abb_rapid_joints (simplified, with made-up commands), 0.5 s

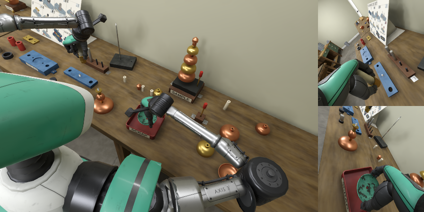R joints 89 67 -84 135 -116 61 -141, 417 -119 70, -2 -1 -100, 83 56 -2, 75, tips 14 1 125, 24 92 125, 6 91 125, -10 43 56, -22 42 51. L joints 136 31 -128 88 90 -95 117, 571 251 183, 0 0 -100, -29 -96 0, 20, tips 15 -29 124, 23 -64 126, 6 -64 126, -10 -43 56, -22 -42 51. Torso joints 228. Base. Camera -11 -249 717, 61 12 -79, 27 -96 6
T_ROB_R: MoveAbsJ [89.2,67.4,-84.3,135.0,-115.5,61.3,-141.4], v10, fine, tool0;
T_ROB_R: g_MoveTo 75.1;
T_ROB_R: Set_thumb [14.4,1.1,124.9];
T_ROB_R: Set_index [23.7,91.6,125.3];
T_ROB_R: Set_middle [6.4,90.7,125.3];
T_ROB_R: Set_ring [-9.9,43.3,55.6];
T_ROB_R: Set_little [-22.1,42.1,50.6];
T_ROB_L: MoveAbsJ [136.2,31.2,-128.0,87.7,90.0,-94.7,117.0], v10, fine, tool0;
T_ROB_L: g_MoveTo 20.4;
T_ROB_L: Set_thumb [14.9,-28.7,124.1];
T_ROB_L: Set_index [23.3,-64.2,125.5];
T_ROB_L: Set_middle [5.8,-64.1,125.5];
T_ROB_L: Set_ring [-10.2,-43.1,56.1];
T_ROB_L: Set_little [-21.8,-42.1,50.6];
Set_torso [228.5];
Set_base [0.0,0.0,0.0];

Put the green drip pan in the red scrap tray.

T_ROB_R: MoveAbsJ [85.5,67.5,-86.6,134.4,-121.0,58.2,-140.5], v60, fine, tool0;
T_ROB_R: g_MoveTo 60.0;
T_ROB_R: Set_thumb [15.4,12.1,125.9];
T_ROB_R: Set_index [23.7,87.0,126.5];
T_ROB_R: Set_middle [6.2,85.0,124.5];
T_ROB_R: Set_ring [-10.0,43.5,55.6];
T_ROB_R: Set_little [-21.4,41.3,51.4];
T_ROB_L: MoveAbsJ [136.2,31.2,-127.9,87.7,90.0,-94.8,117.0], v10, fine, tool0;
T_ROB_L: g_MoveTo 5.5;
T_ROB_L: Set_thumb [16.8,-47.8,118.1];
T_ROB_L: Set_index [21.4,-52.3,121.6];
T_ROB_L: Set_middle [5.7,-55.5,122.2];
T_ROB_L: Set_ring [-10.4,-43.0,56.0];
T_ROB_L: Set_little [-21.1,-41.4,51.1];
Set_base [0.0,-0.1,0.0];
